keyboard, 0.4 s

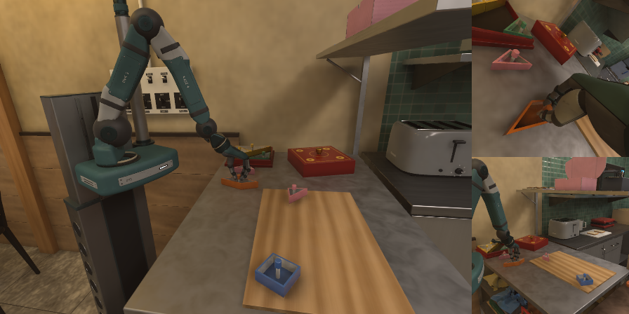R -4 386 894, 0 100 0, 98 0 21, 7, tips 15 34 124, 21 59 125, 4 55 126. Base. Camera 431, -1 32 95, 100 4 0

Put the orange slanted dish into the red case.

> r26 x7 thumb -1 -1 1 index 0 -1 1
